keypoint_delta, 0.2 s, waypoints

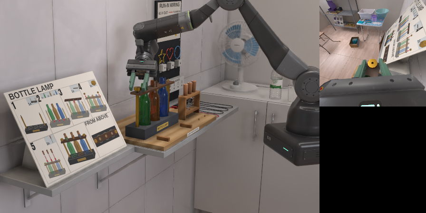R -75 375 1679, -13 59 -80, -99 0 16, 37. Camera 586, 0 26 97, 100 -2 0

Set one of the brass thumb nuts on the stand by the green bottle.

R500498499505504501496503502
